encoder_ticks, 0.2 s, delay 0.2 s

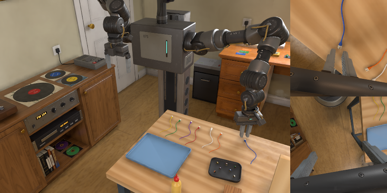R joints 143 -5 -125 89 -49 53 -172, 487 2 1114, 0 0 -100, 0 100 0, 110. L joints -23 114 -15 109 -46 9 -32, 334 600 829, -1 -1 -100, 55 -84 0, 17. Torso joints 661. Camera 1314 716 1581, -71 -49 -51, -54 84 -5
3674,1988,631,3062,1486,2653,87,110,1784,3345,1877,3292,1525,2154,1683,17,661

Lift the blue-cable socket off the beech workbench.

3674,1988,630,3061,1486,2653,87,110,1745,3331,1900,3280,1534,2136,1676,17,661
